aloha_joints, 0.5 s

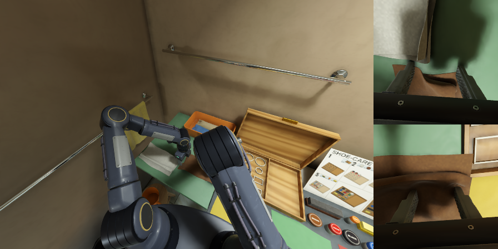R joints -58 65 -47 110 46 35 3, 398 -44 15, 0 0 -100, -26 -97 0, 58. L joints 25 56 41 108 -72 57 -43, 438 147 14, 0 0 -100, 97 -26 0, 66. Torso joints 580. Base. Head 15 45. Camera 51 23 736, 68 18 -71, 26 -97 0
[0.428, 0.974, 0.715, 1.885, -1.263, 0.995, -0.755, 0.60, -1.019, 1.137, -0.824, 1.924, 0.795, 0.615, 0.044, 0.52, 0.580, 0.000, 0.000, 0.000, 0.260, 0.787]

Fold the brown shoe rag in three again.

[0.431, 0.950, 0.726, 1.895, -1.248, 0.998, -0.758, 0.60, -1.037, 1.115, -0.842, 1.930, 0.778, 0.636, 0.057, 0.53, 0.580, 0.000, 0.000, 0.000, 0.263, 0.786]
